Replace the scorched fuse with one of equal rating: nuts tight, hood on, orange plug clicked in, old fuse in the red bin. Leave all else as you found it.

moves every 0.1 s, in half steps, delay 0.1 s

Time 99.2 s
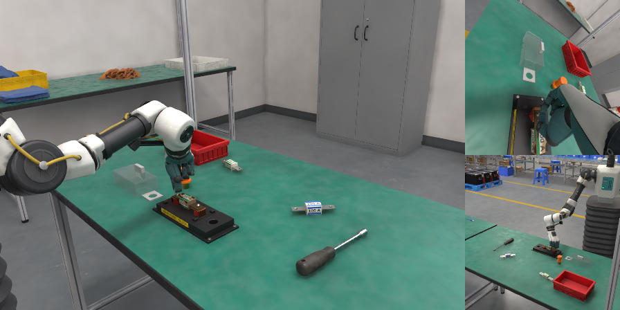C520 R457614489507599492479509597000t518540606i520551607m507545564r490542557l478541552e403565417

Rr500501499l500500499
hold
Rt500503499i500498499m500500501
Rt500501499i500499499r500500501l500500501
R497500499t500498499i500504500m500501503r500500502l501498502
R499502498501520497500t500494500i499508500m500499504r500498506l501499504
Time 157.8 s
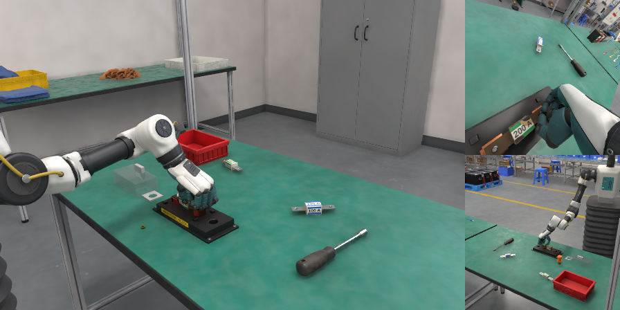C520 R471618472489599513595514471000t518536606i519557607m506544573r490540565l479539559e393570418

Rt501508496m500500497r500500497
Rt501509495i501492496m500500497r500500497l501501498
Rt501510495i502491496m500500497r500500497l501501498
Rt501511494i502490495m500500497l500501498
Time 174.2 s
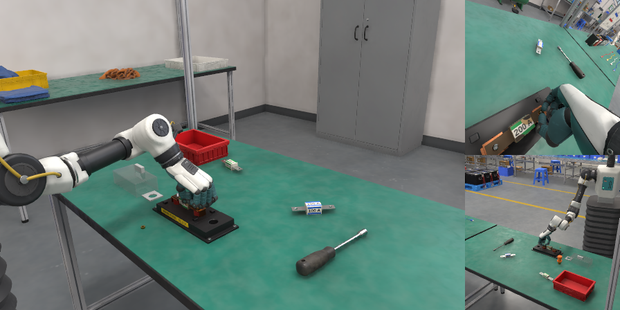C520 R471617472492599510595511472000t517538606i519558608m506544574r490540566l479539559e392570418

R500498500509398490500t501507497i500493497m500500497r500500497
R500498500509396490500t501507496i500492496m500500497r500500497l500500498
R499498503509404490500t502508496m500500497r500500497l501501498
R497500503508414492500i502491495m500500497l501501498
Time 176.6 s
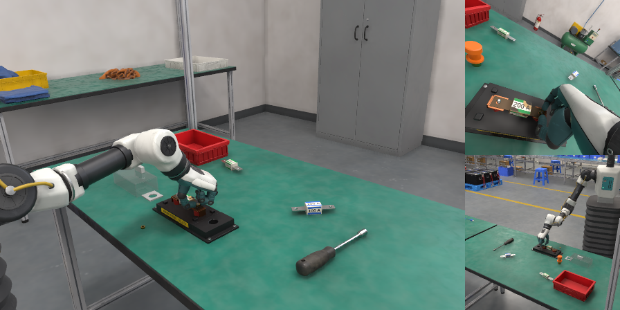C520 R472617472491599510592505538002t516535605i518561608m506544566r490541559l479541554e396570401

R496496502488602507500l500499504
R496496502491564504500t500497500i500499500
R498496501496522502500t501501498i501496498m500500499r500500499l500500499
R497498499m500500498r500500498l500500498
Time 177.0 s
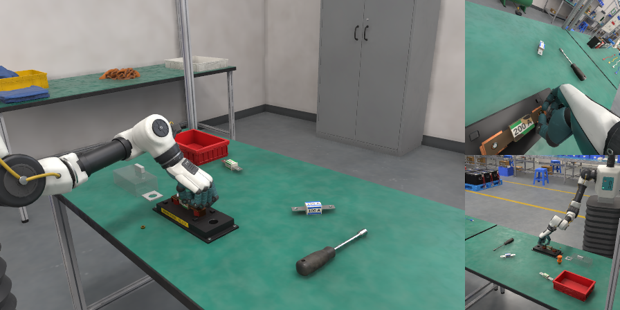C520 R471617472492599510596510473000t517537606i518561608m506544574r491540566l479539559e392570418

Rt501503498i501496498m500500497r500500497l500500498
R497496499500492500500l500500498
R500496500503454497500m500500498r499501498
R500498500506414493500t500503499i500497499m500500498l500501498
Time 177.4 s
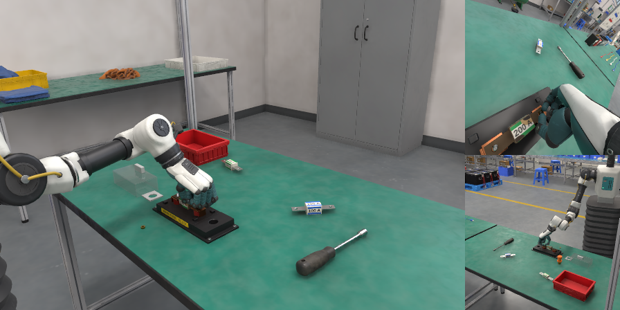C520 R471618472492599510596511473000t518537605i519558607m506544571r491540563l479539557e392570418

R500498500509398490500t500504498i500496499m500500498r500501498
R500498500511396489500t501505498i501495498m500500498r500501498
R498498501509404492500r500501498l501500499
R498498501508414492500t500506497i501493497m500500498l501500498
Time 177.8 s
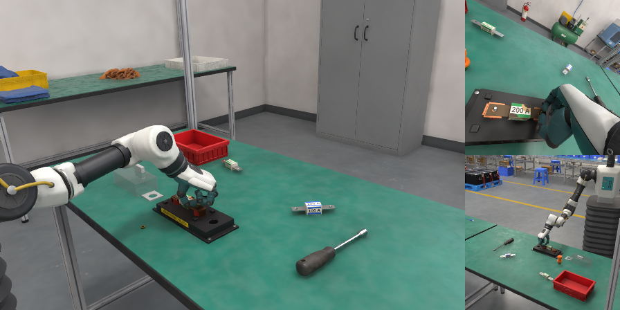C520 R472617472492599509591504542000t518537605i518558607m506544569r490541561l478540555e396569400

R497498503508418492500t500507497i501492496r500500498
R496500502508422492500t501507497
R496500502507422495500t502508496i502491495m500501499r500501498l500501499
R496500502507424495500i502490495m500501498
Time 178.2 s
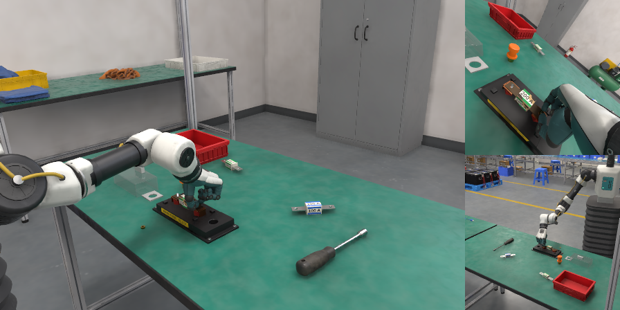C520 R473617472492599509549496587000t517538605i518558607m506544567r490541559l479540554e406563393

R494500502507424495500t502509496l500501499
R494500502506422493500
R493500503505438496500t501505498i501494498
R492500501504472498500t500500499i500499500m500500501
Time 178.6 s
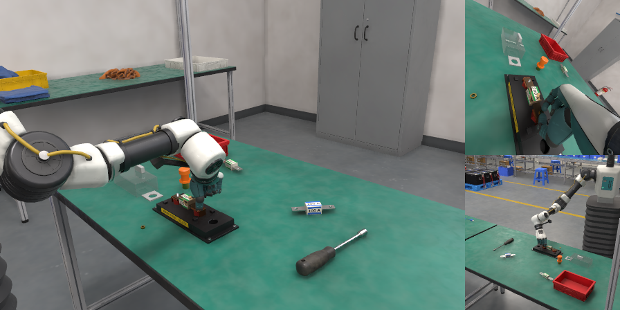C520 R473617473492599509493491599000t517538605i518558608m506545565r490542558l478541552e416556401

R493502499498512501500t500498500i500502500l500500501
R494502496493550503500
R496500495493572505500
R497496497494580507500
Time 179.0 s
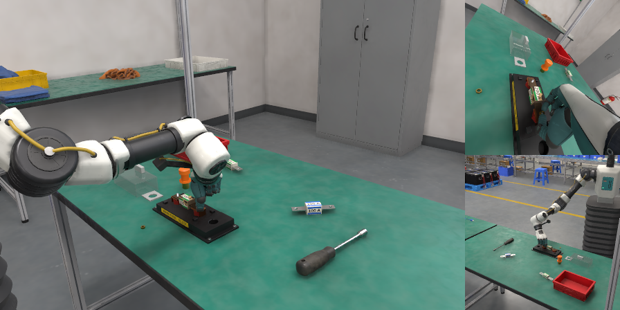C520 R472618473492599508497492600001t517536605i518560608m506545566r490542558l478542553e415557400

R497496499494578507500
R497496499495576504500
R497496499495578504500
R497496499493580505500i500499499
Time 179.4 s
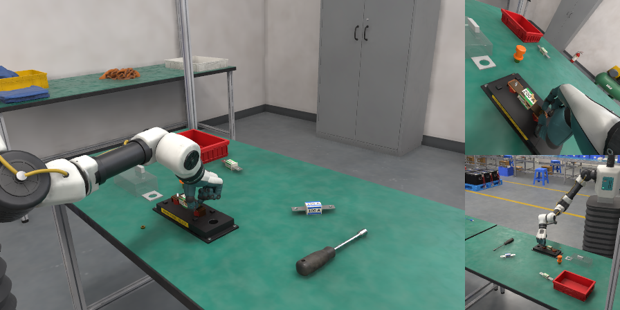C520 R472617472491599509553497585002t517536605i518561608m506545566r490542558l478542553e405563393

R496496500492582506500
R496498500491592508500
R496498500491602508500t501504501i500500501m500499509r500498508l501497506
R496498500491608508500t501503501i500501501
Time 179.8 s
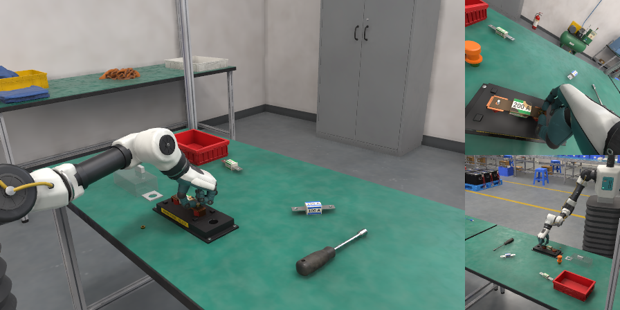C520 R472617472491599509593505537002t517536606i518560607m506545566r490542558l478542553e395570401

R496496502490598507500
R497494503493560503500t500498500i500499500
R499496503496508502500t501501498i501495498m500500499r500500499l500501499
R501498497501452497500i500496498m500500497r500500498
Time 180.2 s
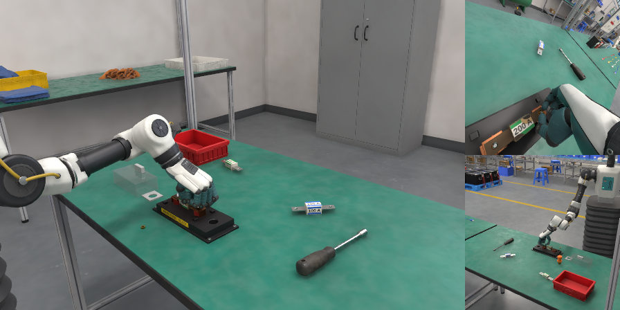C520 R471617472493599510596510472000t517538607i518561608m506544574r490540566l479539559e392570418

R501496497506412493500i500497498r500500497l500501498
R499498498509398490500i500498499m500500497
R500498500509398490500t500503499l500500498
R499496503509406492500t500503499i501496499m500500498r500501498
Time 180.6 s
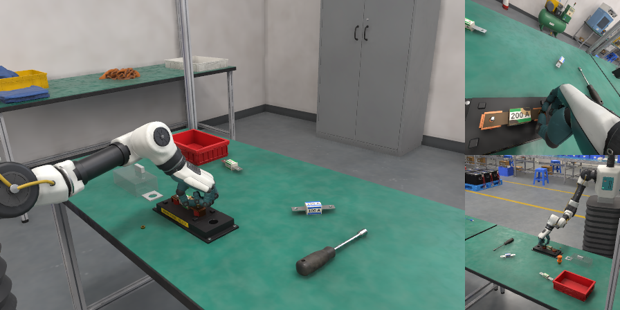C520 R472618472492599509597506525000t518537605i518559607m506544571r490540563l479540557e394570405

R497496503508412492500t500503499m500500498l500500498
R495498504508418492500i501495498m500500498r500501498
R497498503508422494500t500505498i501494498m500500498l501501499
R496500502507424495500i501493497r500500499l501501499
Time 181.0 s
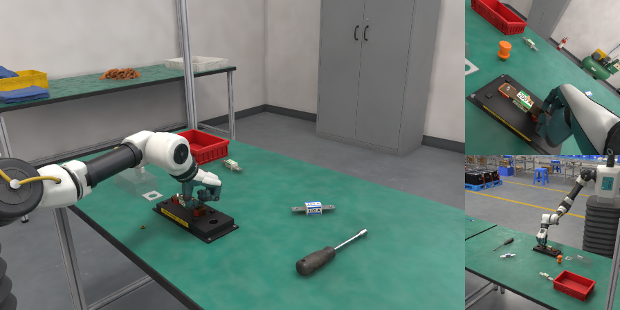C520 R472617472493599508560498580000t518538605i519559607m506544569r490541561l478540555e404565393

R496500502506422493500t501506497m500500498r500500499
R494500502506422493500t501507496i501492496r500500498l500500499
R494500502507422495500
R494500502505442496500t501503498i501496498r500500499
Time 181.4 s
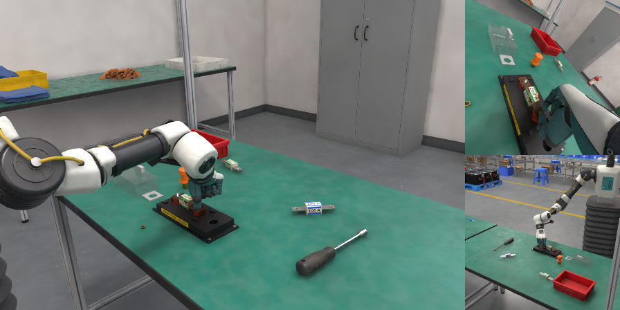C520 R473617473493599508506492599000t517538605i518559607m507544566r490541559l479541554e414558397

Rt500499500i501500500m500500501r500500501l500500501
R493500499498516501500t500498500i500502500
R494500496493554505500
R496498495492574506500
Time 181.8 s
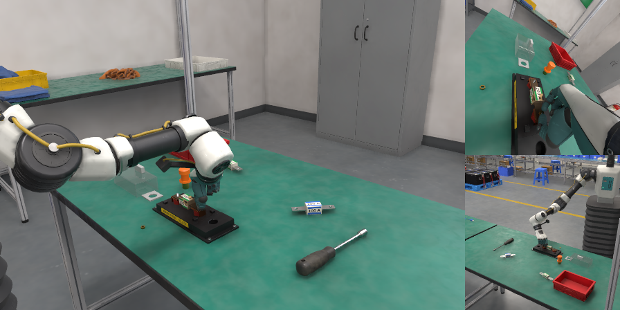C520 R473617473492599509487490599000t517537605i519558607m506544567r490541560l478540554e417556402

R497496499493580505500
R497496499495580504500
R499496498495578504500
R497496499495580504500
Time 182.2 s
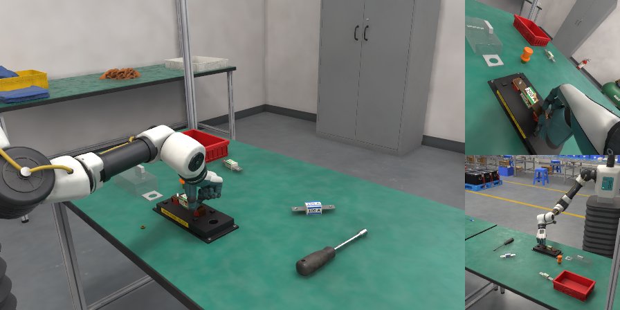C520 R472617472492599508543496590001t517536605i518561607m506544567r490541560l478540554e407562393

R497496499493584505500i500499500
R496496502492590508500
R496496502492596508500
R496496500490604507500t501503501i500501500m500500507r500499506l501499505
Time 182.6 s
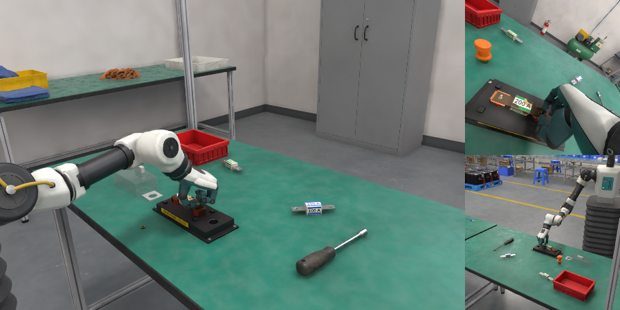C520 R472617472491599509588503548001t517536605i518561607m506544567r490541560l478540554e397569399

R496496502490608507500
R497494503492588506500
R496494502494546502500t500497500
Rt500500499i500497499
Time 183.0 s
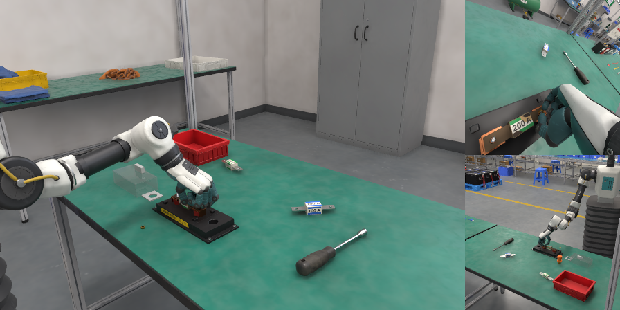C520 R471617472492599509597510477000t517538606i518562607m507544574r490540566l479539559e392570417

Rt500502498i500496498m500500498r500500498l500500498
Ri501496498m500500497r500500497
R498496501t500498501i500497501m500500501r500500501l500500501
Rt500497501i500500502
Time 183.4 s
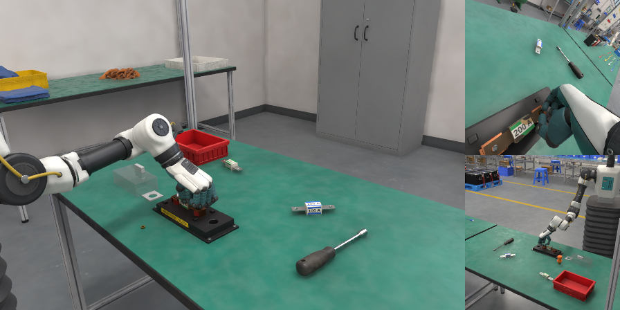C520 R471617472492599509595510471000t517537605i519558606m507544572r490540564l479539558e392570419

R498496501500496500500t501502499i500498500m500500501r500500501l500500501
R500498500503460497500i500499499m500500497r500500498l500500498
R500498500506416493500t500504499i500498499r500500497
R499498498508398492500t500504499i500497499m500500497l500500497
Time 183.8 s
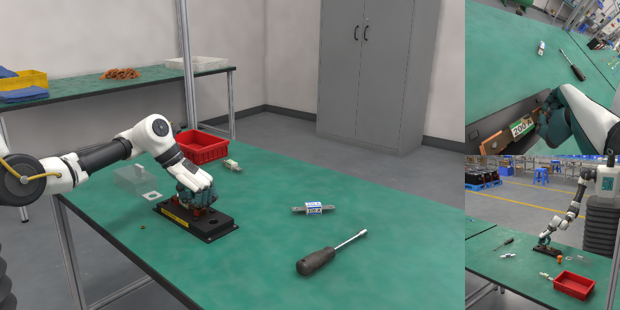C520 R472617472492599508598509483000t518537605i518558607m507544573r490540565l479539559e392571416

R500498500509394492500m500500498r499501498
R500498500509402492500t500504498i501495498m500500498r499501498l500501498
R498498501508412492500t500505497i501494497m500500498r500501498
R497498503508414492500r500500498l500501498
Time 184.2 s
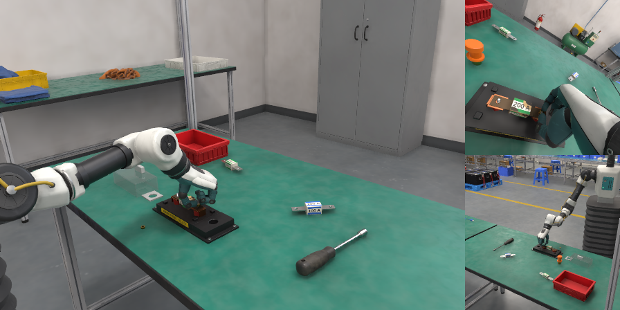C520 R472617472492599508583502555000t518538606i518559608m507544569r490541562l478540556e398568398

R497498503508418494500t501506497i501493496m500500498r500500498
R496500502507424495500i502492496
R496500502507426495500t502507497m500501498r500501498l501500499
R494500502507422495500i502491496
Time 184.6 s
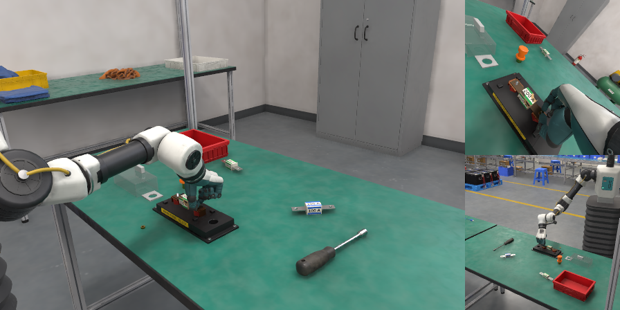C520 R473617472493599508536495593000t517538605i518559607m507544567r490541560l478541554e409561394

R494500502507420495500t502508496i501491495m500501498l500500499
R493498503505438496500t501504498i500495498m500499500
R492498501503472497500t501500500i501500500m500499501r500500501l500500501
R493500499498512501500t500499500i500502500l500500501
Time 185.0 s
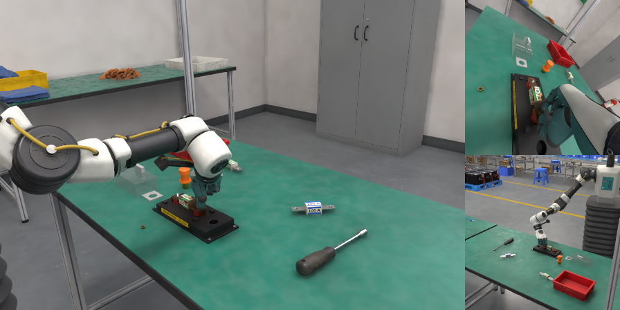C520 R473617473492599508483491598000t516538605i518558607m507544565r490542558l478541553e417555404

R494500496495550504500i500502500
R496500495493574505500t500499500
R497498497493580505500
R497496499495580504500
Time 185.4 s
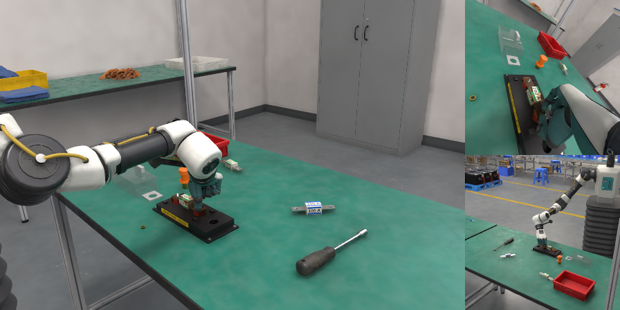C520 R472617472492599508512493599000t516537605i519560607m507544566r490542559l478541554e413559396

R499496498495580504500
R499496498493582505500
R497496499493584505500
R496496500493590505500
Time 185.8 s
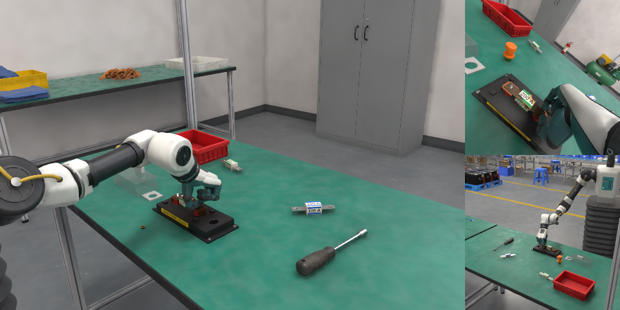C520 R472617472492599508566499575001t516536605i519561608m507544566r490542559l478541554e402566394

R496496500492596508500
R496496500492602508500t501504501i499500500m499500508r500498507l501498506
R496496502490608507500
R496496502492594506500r500499505
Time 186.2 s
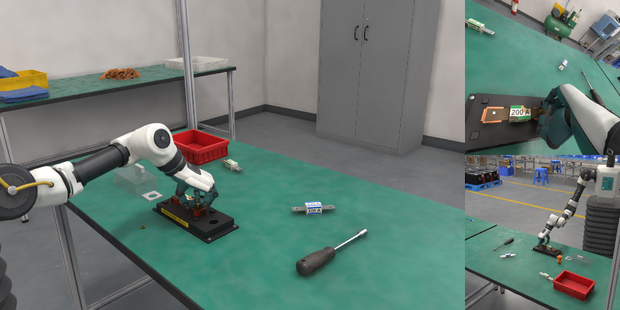C520 R471617472492599509599507514000t516537606i518561607m506543568r490541561l478540555e393571407

R499494503494548502500t501498500
R501496502497498499500t502502498i501496499m500500499r500500499l500501499
R502496499502444495500m500500498r500500498l500501498
R502496499507408491500m500500497r500500497
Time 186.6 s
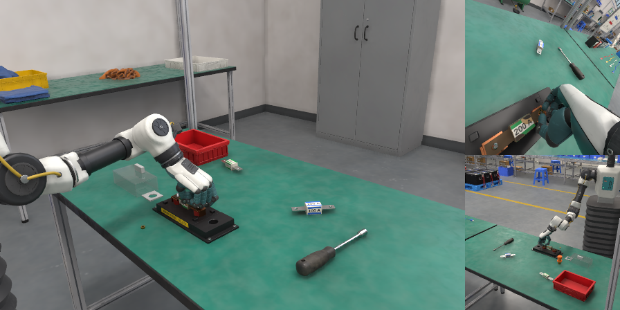C520 R471617472492599508597510476000t517538606i518560607m506543574r490540566l479539559e392570418

R502496499509396490500t500503499i500498499l500500498
R501496502509398492500i500497498m500500498r500501498
R499498503508404492500m500500498r500501498l500500498
R499498503508412492500t500504498i501495497m500500498r500501498
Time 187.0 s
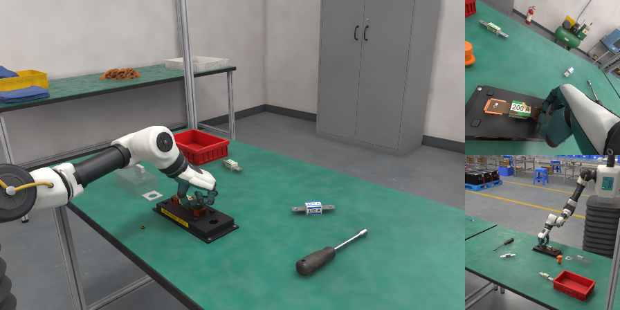C520 R472617472492599508588503547000t518538606i518560608m506543571r490540563l478539557e397569400

R497498503508416494500t500505498i501494497m500500498l501501498
R497498503507420495500r500500498
R497498503507422495500i501493497m500501498
R497498503507422495500t501506497r500501498l500500499
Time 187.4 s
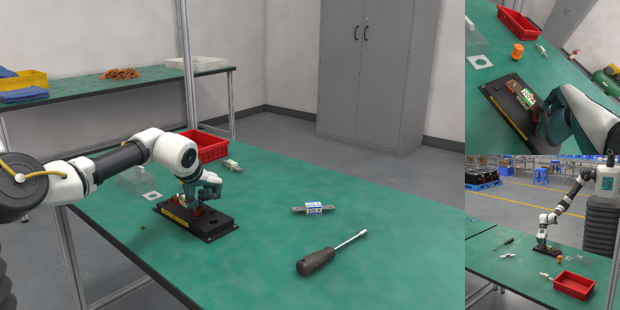C520 R472617472493599507543496590000t517539605i518560607m506543568r490541561l479540555e407562393

R497498503506422493500i501492496
R495498504506426493500t501505497i501494497m500500499
R494498502505454496500t500502499i500498499m500499500r500499500
R494498502502490499500t500499500i500501500m500500501r500499501l500500501
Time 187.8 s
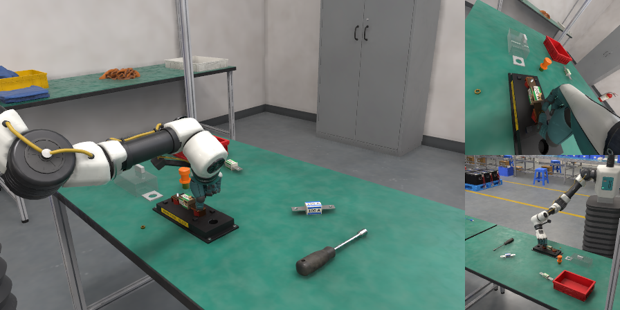C520 R473617473493599508487492599000t517539605i518560607m506544567r490542559l479540554e417556402

R495498498496532502500i500502500m500500501
R497498497493564505500
R497498497493578505500i500499500
R497496499495580504500i500499500
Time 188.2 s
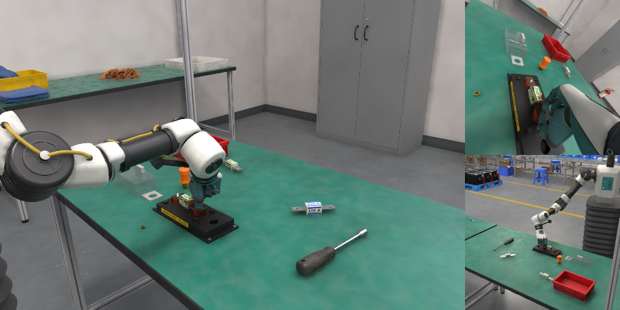C520 R472617472492599507504493600000t517538605i518561607m506544567r490541560l478540555e414558398

R497494499495580504500
R497496499495582504500i500499500
R497496499494582502500i500498500
R497496499493586505500
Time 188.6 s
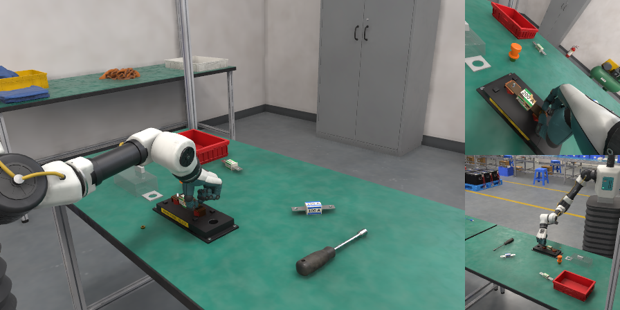C520 R472617472492599508560499580000t517538605i518561607m506544567r490541560l478540555e404565394

R497496499492592506500
R497496499492600506500t501501501i500499500m500500507r500499506l501499505
R496496500492606506500t501502501i500501500
R494496502490608507500i500501500
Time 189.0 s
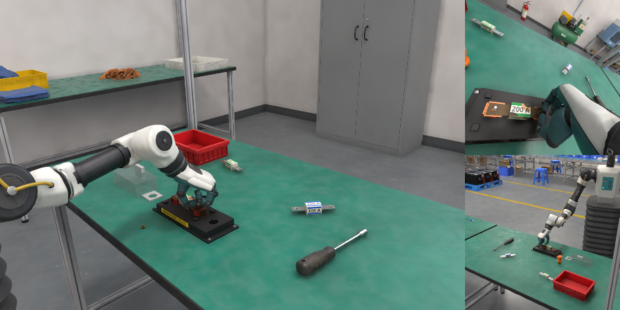C520 R472617472492599508597506524000t517538605i518560608m506544569r490541561l479540556e394571405

R495496504493574503500t501500499i501497499m500500501
R499496503496528500500t501501498i501495498m500500498r500500498l500500498
Rm500500497
Rm500500497r500500497l500500498
